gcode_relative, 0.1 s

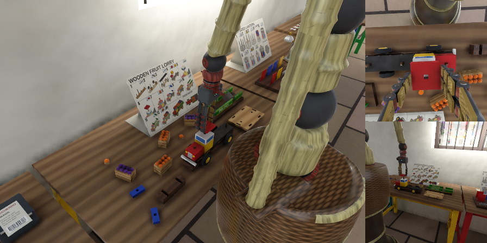R 407 -9 194, 1 1 -100, -28 96 1, 59. Base. Camera -237 570 871, 64 -46 -62, -55 -83 4

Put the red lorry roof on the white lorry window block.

G91 G1 X0.5 Y-0.1 Z-1.1 A0.0 B0.0 C0.0 S49.1
